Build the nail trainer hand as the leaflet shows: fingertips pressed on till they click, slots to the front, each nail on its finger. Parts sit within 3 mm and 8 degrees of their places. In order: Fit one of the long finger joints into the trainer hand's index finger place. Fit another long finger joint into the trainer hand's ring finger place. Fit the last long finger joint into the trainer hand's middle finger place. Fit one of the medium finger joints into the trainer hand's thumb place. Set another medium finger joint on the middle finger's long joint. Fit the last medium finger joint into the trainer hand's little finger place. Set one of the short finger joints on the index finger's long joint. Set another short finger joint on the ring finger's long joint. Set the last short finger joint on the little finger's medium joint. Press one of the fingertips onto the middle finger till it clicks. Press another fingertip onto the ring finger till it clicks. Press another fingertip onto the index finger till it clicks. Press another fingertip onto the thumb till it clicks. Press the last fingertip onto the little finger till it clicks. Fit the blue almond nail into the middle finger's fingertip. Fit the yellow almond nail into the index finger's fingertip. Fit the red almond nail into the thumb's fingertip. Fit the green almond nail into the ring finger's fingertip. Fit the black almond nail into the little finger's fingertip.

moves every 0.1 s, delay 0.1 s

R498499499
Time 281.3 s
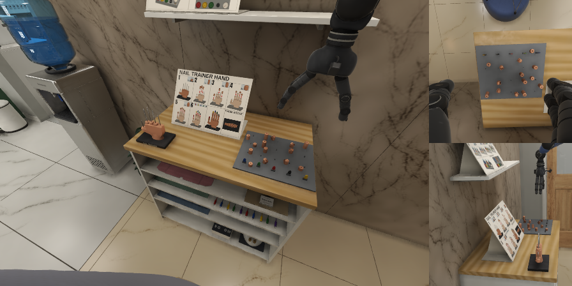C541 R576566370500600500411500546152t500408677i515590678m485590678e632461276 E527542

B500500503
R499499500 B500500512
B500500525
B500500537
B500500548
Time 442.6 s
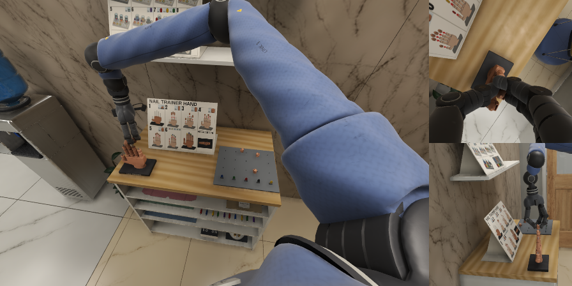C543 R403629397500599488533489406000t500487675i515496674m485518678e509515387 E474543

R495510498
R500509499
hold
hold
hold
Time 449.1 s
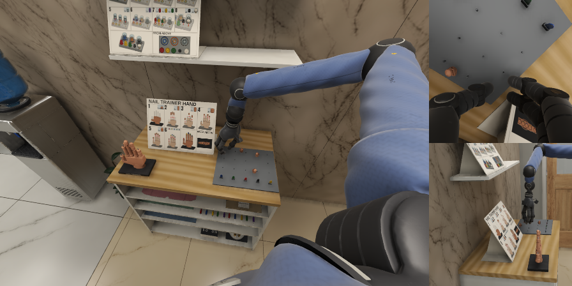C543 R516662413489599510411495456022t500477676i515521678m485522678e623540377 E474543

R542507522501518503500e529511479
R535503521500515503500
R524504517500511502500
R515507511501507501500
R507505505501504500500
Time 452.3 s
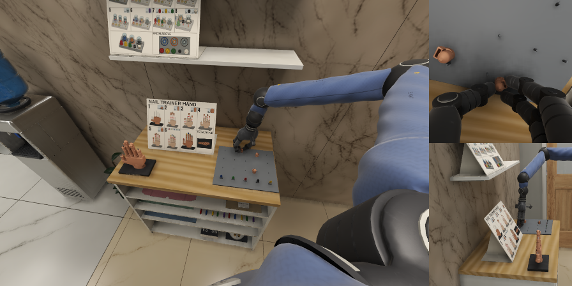C543 R538676427486598514402488486010t500481676i515517678m485510678e637549367 E474543

Rt500505498i500495498m500498498
Rt500508497i500493497m500496497
Ri500494498
R500495499
R500492499i500493498m500499500e501496499
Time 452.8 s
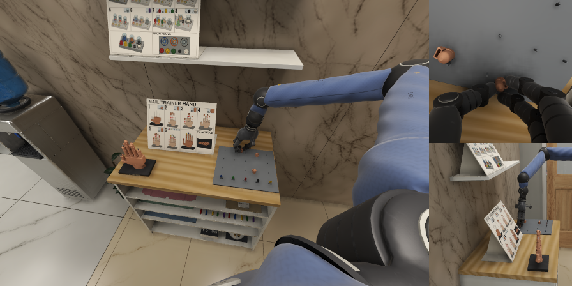C543 R538676427486598514402488486005t500484675i515517678m485505675e637549367 E474543

R499490499
R499490499
hold
hold
hold
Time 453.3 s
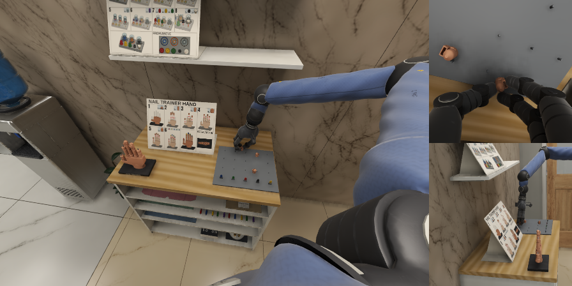C543 R538672427486598514402488486005t500484675i515517678m485505676e638547366 E474543

hold
R494493495500498500500t500508497i500490497m500498499
R487487490500497500500t500517493i500483494m500491496
R474484482499495500500t500524488i500477490m500486492
R462483476499493499500m500488494e479492516
R454482475499492499500t500522489i500474489m500491496e473490520
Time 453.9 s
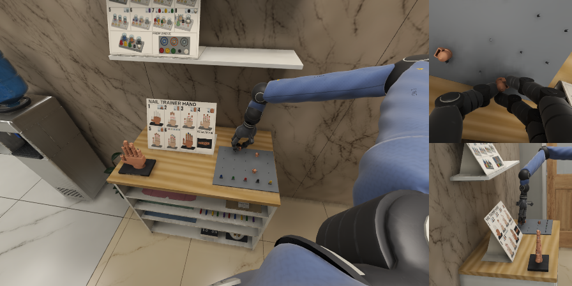C543 R530668422486598513403488481000t500487674i515518678m485498672e633545370 E474543

R451482476499492499500e470490521
R451483477498492500500e467491521
R451483480498492500500i500473488e465491521
R450482482499492500500e462492521
R449482484499492500500e461491520
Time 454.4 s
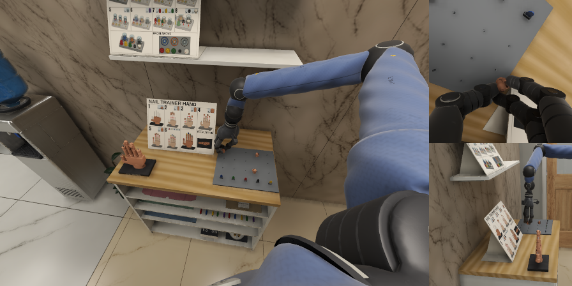C543 R505659410485599509406489466000t500487674i515518678m485497673e615539381 E474543

R448482486499492500500e460490519
R448482487499491500500e457491518
R448483488498491501500e456491516
R448483489498492501500e456490514
R448483490499492501500e455490512
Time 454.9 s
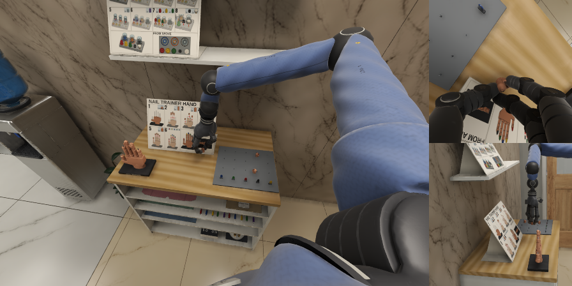C543 R480651404484599505412488454000t500487675i515518678m485497673e595534389 E474543

R447482492499492501500
R447481493499492501500
R447482494500492501500
R447483494500492501500e453492506
R447482495499491501500e452490504
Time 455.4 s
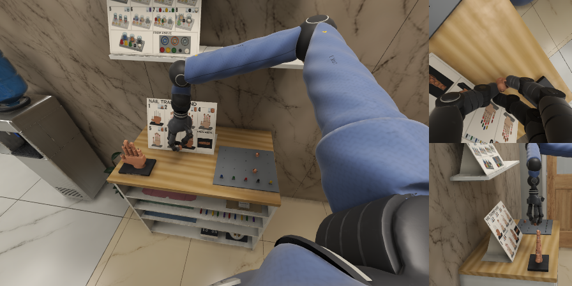C543 R452642400483599500420487441000t500487675i515518678m485497673e570528395 E474543

R447482496499491501500
R447483496500492501500
R447483497500492501500
R447482498500492501500e452491496
R447482499500492502500
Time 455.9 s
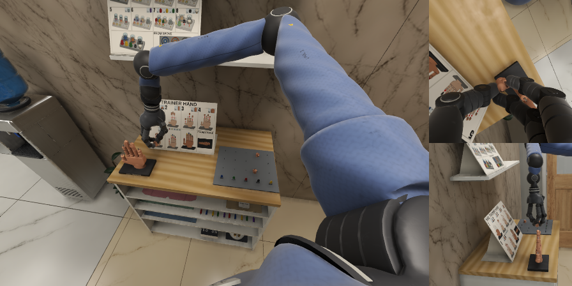C543 R424634398483598496431485430000t500487674i515518678m485497673e544524396 E474543

R447482499500492502500
R448484499499492501500
R448486500500492501500
R454497500500493502500e455501490
R464509499500495502500t500521490i500472487
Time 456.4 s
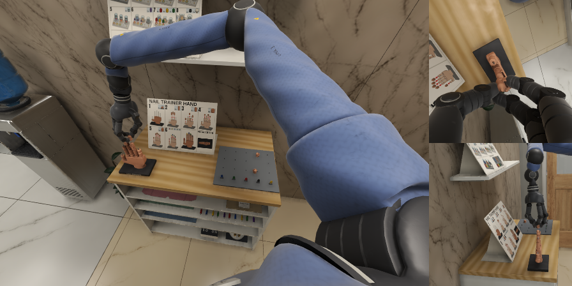C543 R393625398482598491444482419000t500487674i515518678m485497673e513520390 E474543

R481516499
R494517499501499501500
R500510500
hold
hold
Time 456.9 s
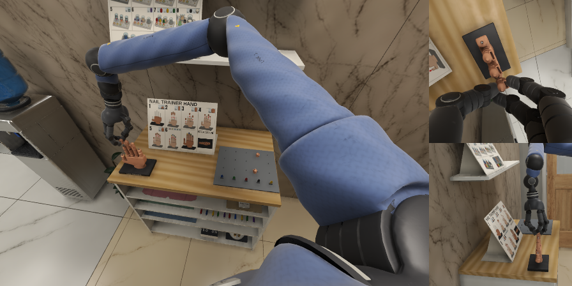C543 R386632398481598490447481417000t500487675i515518678m485497673e508524389 E474543

hold
hold
hold
R501499498
hold
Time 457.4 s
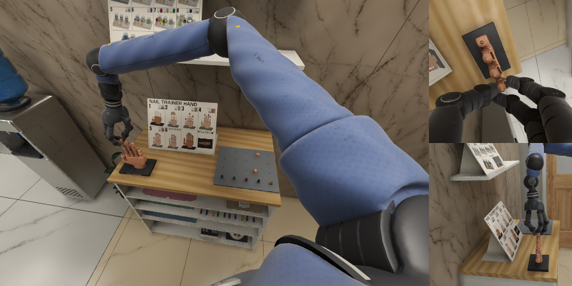C543 R386632398481598491447482417000t500487675i515518678m485497673e508524389 E474543

R501499498
hold
hold
R499499498
R499501498501500499500
R500503498502499499500
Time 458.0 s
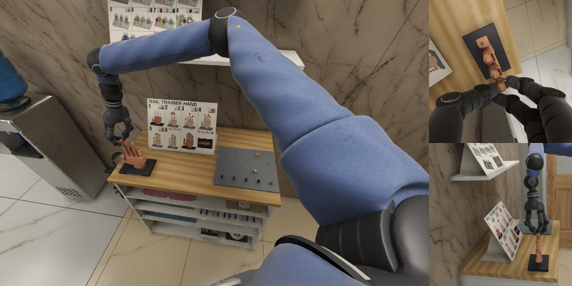C543 R386633398481598491447481417000t500487675i515518678m485497673e509524390 E474543

R500504498
R500505498501499500500t500521490i500471486m500492495
R500506499
R500506498
R500507498
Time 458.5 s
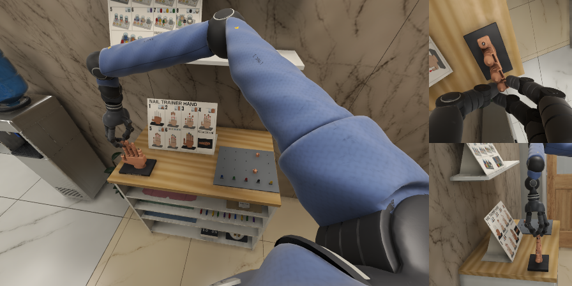C543 R386635398481598492448484416000t500487675i515517678m485497672e508525389 E474543

R499508498
R499509498
R500510498
R500508498
hold
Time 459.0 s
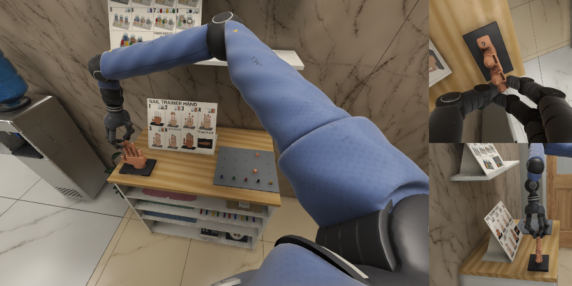C543 R386638399481598492448484416000t500487675i515517678m485497672e507527390 E474543

Rt500524488i500476490m500492496
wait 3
R500505497t500517492i500480493m500494497
R500503497t500506498i500493498m500498499
R499501497t500499500i500501500m500501500
R499499497t500498500i500502500m500502500
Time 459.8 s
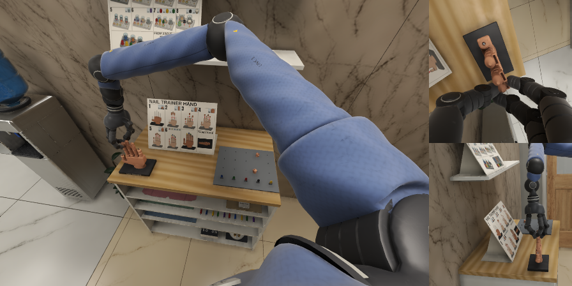C543 R386637399481598492448484416000t500487675i515519678m485498673e507527390 E474543

Rt500497500i500503500m500503500
R500499497t500497500i500503500m500504500
hold
Rt500498500i500499500
Ri500497500
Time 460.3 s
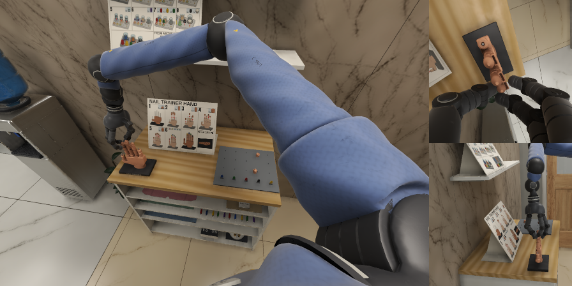C543 R386637398482598492448484416008t500482675i515523678m485502673e508527390 E474543

hold
R500497499t500497500i500501500m500508502
R500491499t500495501m500515504
R502483499t500497501m500516504
R514477500501497500500t500498501m500512503e511485500
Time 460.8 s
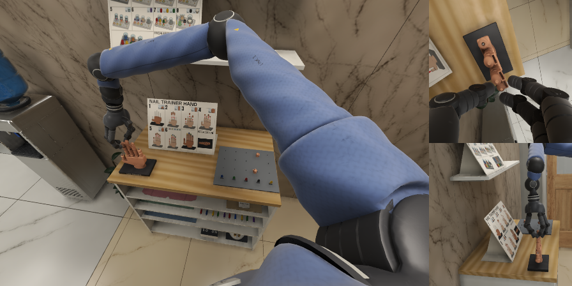C543 R387634398481598492448484416018t500478676i515522678m485515676e509525389 E474543

R528477501501494499500t500499501e523481502
R542485502501491499500m500504501e534485505
R551495503502490499500
R554505504502489498500
R553511504502488498500
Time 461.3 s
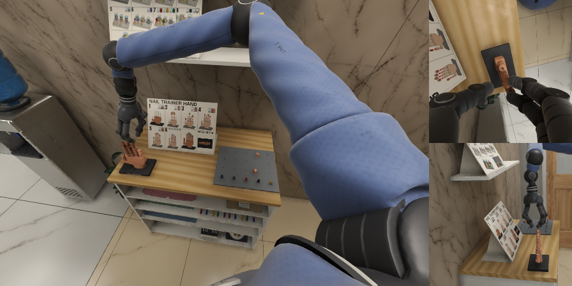C543 R409629400484598493462487408023t500477676i515522678m485522678e528517392 E474543

R552513504502488498500e541501505
R553512504502489498500e540499503
R554512503501489498500e540500502
R554512503501489498500e540501501
R553512503502489498500e540503500
